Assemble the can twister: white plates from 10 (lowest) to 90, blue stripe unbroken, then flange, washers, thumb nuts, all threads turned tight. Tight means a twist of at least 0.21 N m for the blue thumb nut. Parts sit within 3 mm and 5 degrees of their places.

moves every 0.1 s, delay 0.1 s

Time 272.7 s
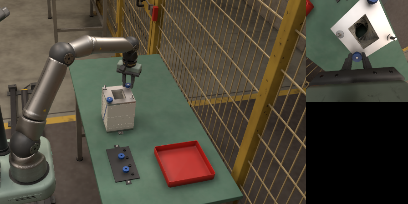C538 R496770627500600500411500545028e430695567

R501501501500554500500
R501501501500554500500
R501501501500554500500
R501501500500554500500
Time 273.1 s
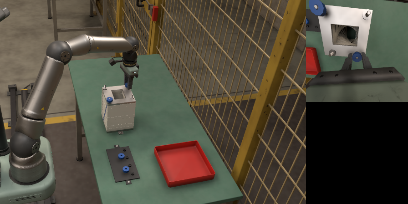C538 R496771627500600500473500596028e426696571

R502501500500554500500
R502501500500555500500e491505512
R501501500500555500500
R501501500500554500500
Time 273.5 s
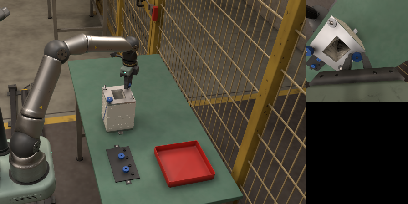C538 R496771627500600500554500584028e422698576

R501501500500554500500
R501501500500554500500
R501501500499554500500e492509513
R501501499499555500500
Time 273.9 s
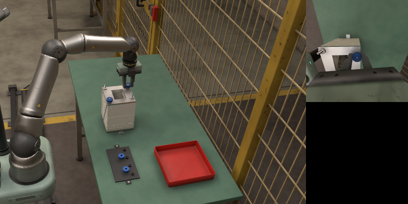C538 R496771627500600501599500517028e419701580

R501501499500554500500
R501501499500550500500
R501501500500531500500
R500501500500511500500
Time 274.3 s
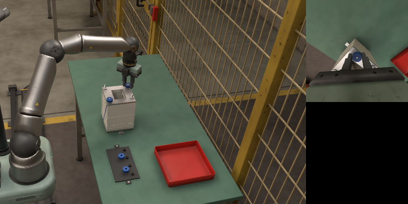C538 R496771627500600500583500444028e416704584

hold
hold
R500501500500497500511
R500501500500490500500
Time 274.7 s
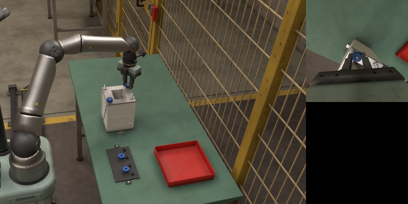C538 R496771627500600500580500441028e416704584

R500501500500473500500e503498497
R500500499500457500500
R501499499500450500500
R501499500500448500500
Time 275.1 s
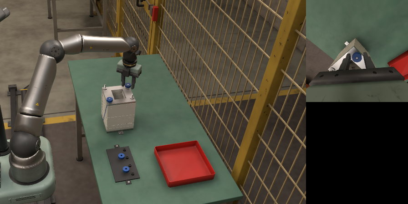C538 R496771627500600500599500485039e419702581

R500500501500448500500
R500499500500448500500
R500499500500449500500
R500500500500449500500e505496493
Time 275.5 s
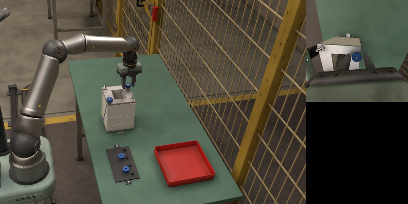C538 R496771627500600500579500561039e422699576

R500501500500448500500
R500500500500448500500
R500499499500449500500
R500500500500449500500
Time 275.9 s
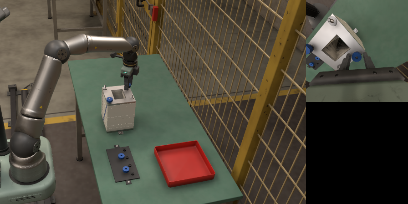C538 R496771627500600500512500599039e425697572

R500500500500448500500
R500500500500448500500
R500500500500448500500
R500500500500448500500e505499495
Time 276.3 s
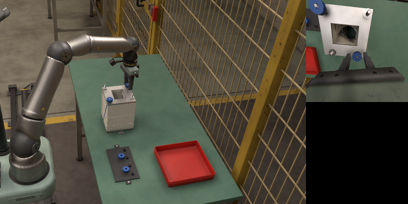C538 R496771627500600500437500578039e429696568

R500500500500449500500
R499500500500449500500
R500500500500448500500
R500500500500448500500
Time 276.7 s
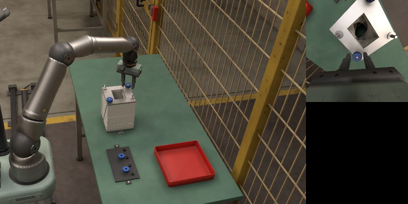C538 R496771627500600500400500509039e432695566

R500500500500449500500
R500500500500449500500
R500500500500448500500
R500500500500448500500e505499495
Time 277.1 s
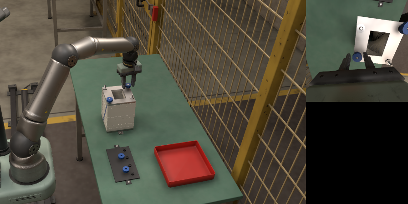C538 R496771627500600500424500435039e435695562

R500500500500448500500
R500500500500452500500
R501500500500471500500
R500500500
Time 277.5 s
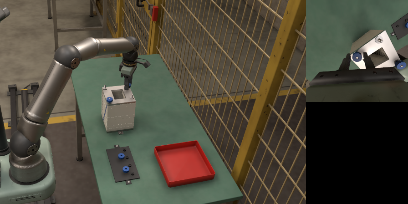C538 R496771627500600500487500401039e437695560

R499500500500499500500
R500500500500500500461
hold
R500501500
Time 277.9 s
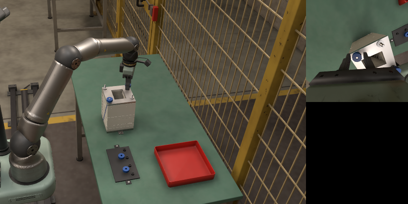C538 R496771627500600500491500400027e437695560

hold
R500501500500504500500
R500501500500523500500
R500501500500544500500
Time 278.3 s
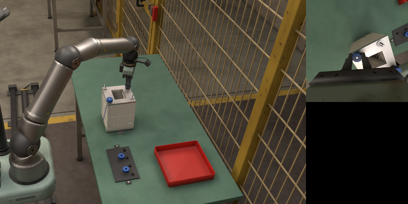C538 R496771627500600500483500401027e437695561

R500501500500553500500
R500501501500554500500
R500501501500554500500e491501509
R500501501500554500500
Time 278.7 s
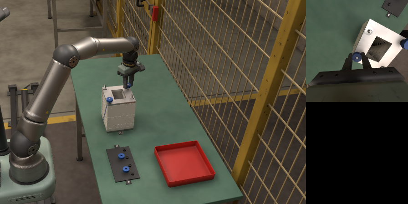C538 R496771627500600500418500443027e434695564

R500501501500554500500
R501501501500555500500
R501501501500554500500
R501501501500554500500
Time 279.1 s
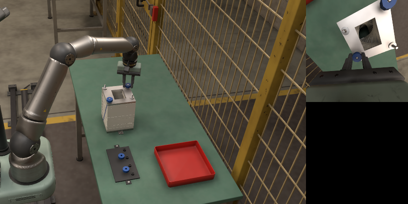C538 R496771627500600500403500523027e431695567

R501501501500554500500e491503510
R501501501500554500500
R501501501500555500500
R502501501500555500500
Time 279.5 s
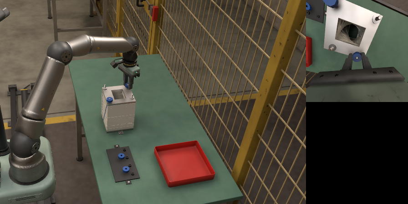C538 R496771627500600500452500588027e427696570

R502501500500554500500
R502501500500554500500
R502501500500554500500e491505512
R502501500500554500500
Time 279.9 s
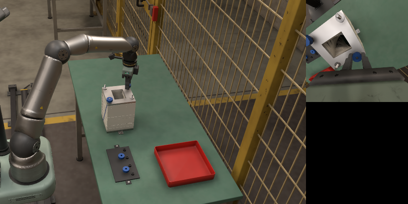C538 R496771627500600501533500594027e423698574

R502501500499554500500
R501501500499555500500
R501501500500555500500
R501501499500554500500
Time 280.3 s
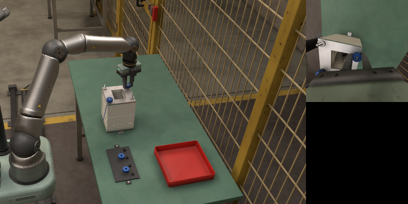C538 R496771627500600500592500538027e420700579

R501501499500554501500e492510514
R501501499500554501500
R501501499500554501500
R500501499500551501500
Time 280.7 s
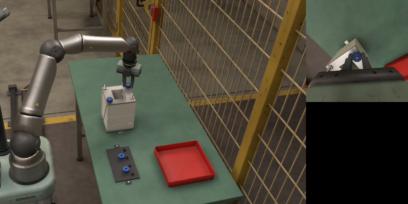C538 R496771627500600500590500457027e416704584

R500501500500531500500
R500501500500510501500
hold
hold
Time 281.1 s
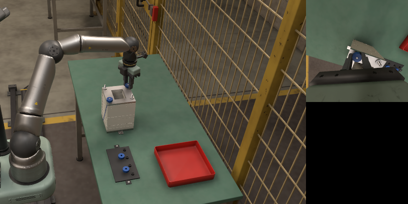C538 R496771627500600500568500427027e415705586

R500501500500497500512
R500501500500491500500
R500500500500473501500
R501499499500455500500
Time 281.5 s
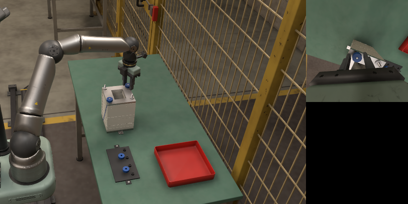C538 R496771627500600500576500435039e416704585

R500499500500447500500
R499500500500446500500
R500500500500446500500e507494491
R500500500500446500500
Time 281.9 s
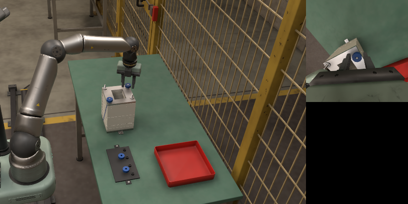C538 R496771627500600500599500510039e420701580

R500500500500446500500
R500500500500446500500
R500500500500446500500
R500500500500446500500
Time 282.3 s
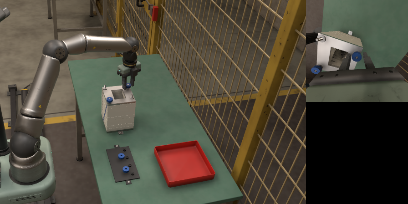C538 R496771627500600500559500581039e423698575

R500499500500446500500e507497493
R500500500500446500500
R500501500500446500500
R501500499500446500500
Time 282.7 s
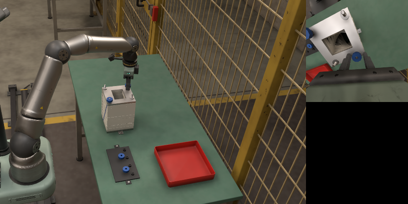C538 R496771627500600500480500598039e427696571

R500500500500446500500
R500500500500446500500
R500500500500446500500
R500500500500446500500e505499495
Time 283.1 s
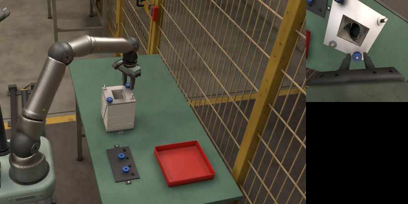C538 R496771627500600500414500550039e431695567

R500500500500446500500
R500500500500445500500
R500499500500446500500
R500500500500446500500
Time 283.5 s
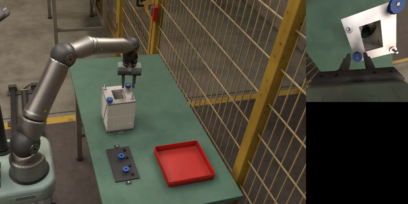C538 R496771627500600500405500469039e434695564

R500500500500446499500
R500500500500446499500
R499500500500446500500
R500501500500450500500e505500496
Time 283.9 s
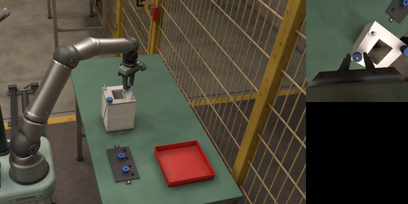C538 R496771627500600500459500409039e437695561

R501500500500469500500
hold
R500500500500499500500
R500500500500500500461
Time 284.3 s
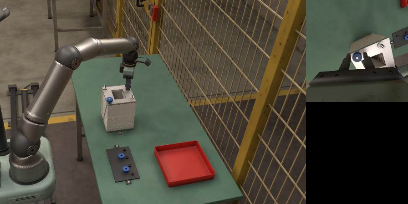C538 R496771627500600500496500400039e437695560

R500500500
R500501500
hold
R500501500500504500500
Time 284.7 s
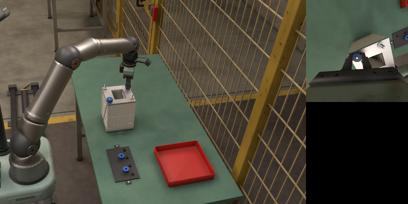C538 R496771627500600500496500400027e437695560

R500501500500522500500
R500501500500540500500
R500501500500548500500
R500501500500550500500
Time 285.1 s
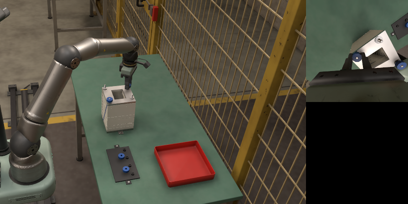C538 R496771627500600500456500410027e436695562

R500501501500551500500
R500501501500550500500
R500501501500550500500e492501508
R501501501500550500500
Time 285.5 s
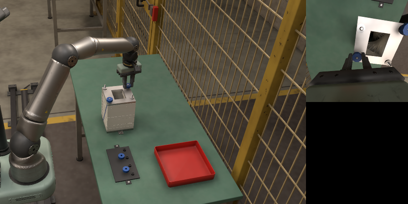C538 R496771627500600500406500467027e433695565

R501501501500550500500
R501501501500550500500
R501501501500550500500
R501501501500547500500
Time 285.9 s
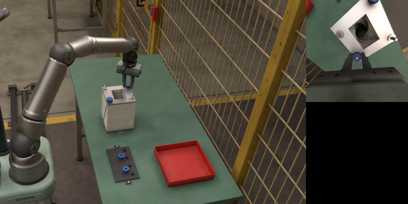C538 R496771627500600500409500542027e430695567

R501501501500529500500e494502507
R501501501500510500500
hold
hold
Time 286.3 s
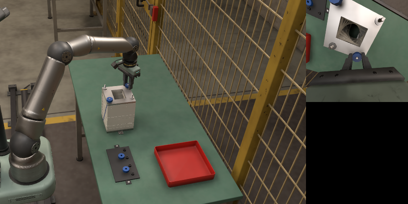C538 R496771627500600500430500571027e428696569

R501501501500521500500
R501501501500543500500
R501501501500550500500
R502501500500551500500
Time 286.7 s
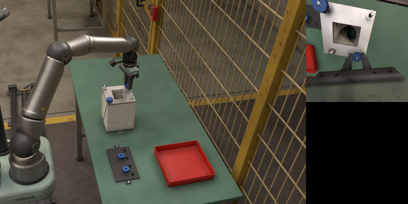C538 R496771627500600500465500594027e427696571

R502501500500552500500
R502501500500552500500
R501501500500552500500e491506512
R501501500500552500500
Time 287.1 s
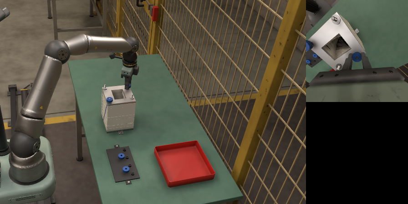C538 R496771627500600500541500591027e423698575

R501501500500552500500
R501501500499552500500
R501501500499553500500
R501501500500550500500
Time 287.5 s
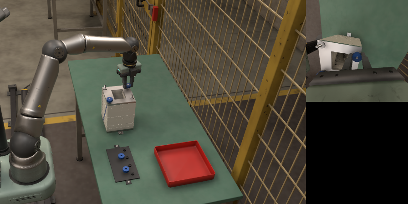C538 R496771627500600500593500536027e420700579

R501501500500536500500
R501501500500520500500
R501501500500510500500
hold
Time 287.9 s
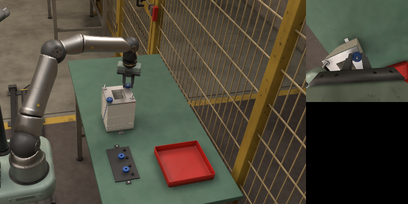C538 R496771627500600500600500493027e419702581

hold
R501501500500502500515
hold
hold
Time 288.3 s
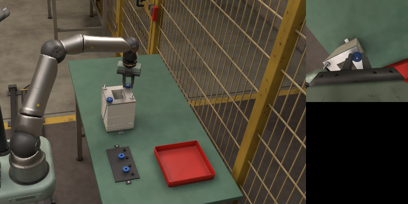C538 R496771627500600500600500491042e419702581

hold
hold
hold
R500498500
R500492500
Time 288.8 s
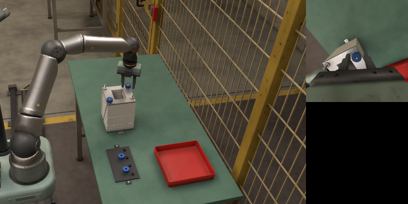C538 R496771627500600500600500490042e419702581

R500485499
R500485499500498500500
R500488498500495500500
R500490492500490500500
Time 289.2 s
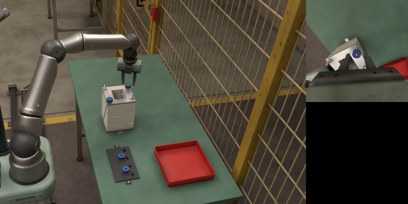C538 R496765627500600500600500494042e419700579

R499491485500485500500e496491490
R499493475500480500500
R499495467500476500500
R499498458500472500500
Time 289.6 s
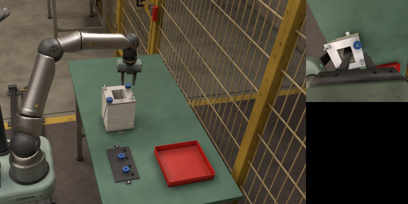C538 R496762616500600500597500524042e417694572

R498503453500469500500
R498509452500467500500
R499515453499467500500
R499522456499467500500
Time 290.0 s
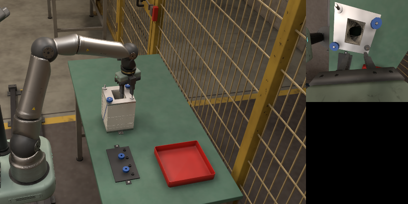C538 R495766595500600500574500567042e416686556

R499526458500467500500
R499529458500467500500
R499531459499468500500
R499532460499468500500
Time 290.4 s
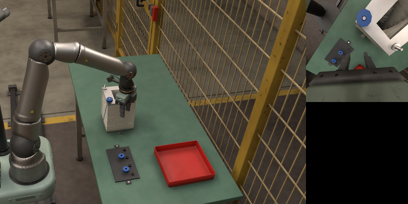C538 R495779576500600500532500595042e417683547

R499532460500467500500
R499529462500469500500
R499527466500472500500
R499526471500476500500e510502501
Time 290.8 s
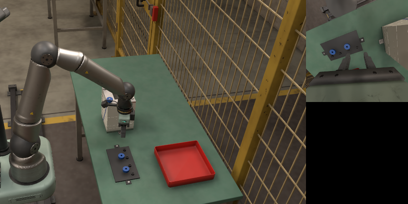C538 R494792560500600501485499599042e421683543

R499527475500481500500
R499530483499486500500
R500532489499491500500
R500526495500496500500
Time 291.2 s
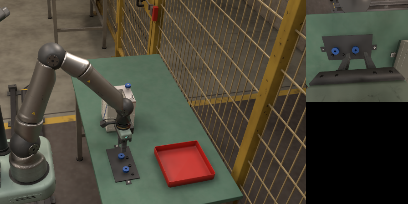C538 R494806551499600500463500593042e428685546

R500516498
R500508500
hold
hold
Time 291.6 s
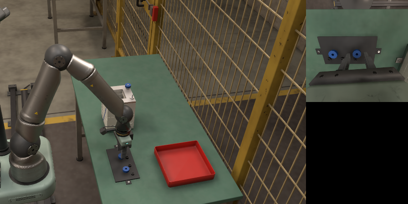C538 R494810551500600500463500593042e431687548

R500499500
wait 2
R501506500
R501512500
R501514500
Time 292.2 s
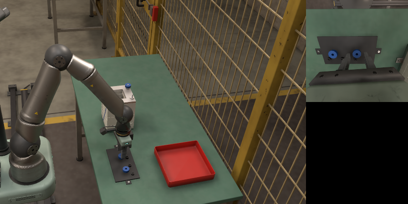C538 R495812551500600500463500593042e433688549

R500512500500499500500
R500508500
R500504500
hold
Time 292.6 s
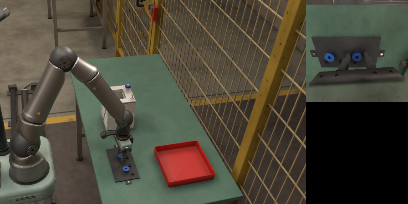C538 R495816551500600500462500593042e436689550

hold
R500500500500500500460
R500500500500500500460
R500500500500500500469
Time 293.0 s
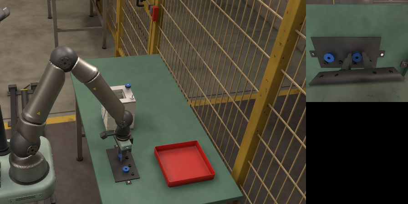C538 R495817551500600500462500593029e436689550

hold
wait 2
R500491500
R500482501500499500500
R500476504500495500500
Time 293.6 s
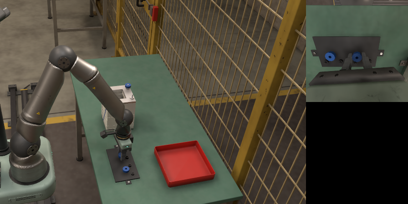C538 R495813551500600500461500592029e433688549

R501473507500490500500
R502475510500484500500
R502478514500479500500
R502480517499475500500
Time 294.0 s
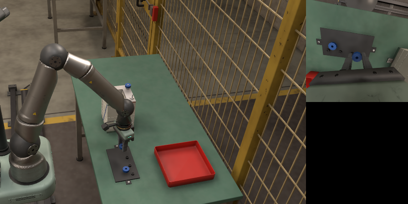C538 R495802556500600500441500581029e427684544

R503480520500471500500
R503481522500468500500
R503481523500466500500
R503480523500466500500
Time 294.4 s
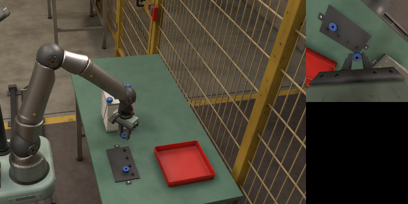C538 R496793565500600500410500544029e425683543

R503480523500466500500
R503480523500466500500e498500503
R503480523501466500500e498501504
R503480523500466500500
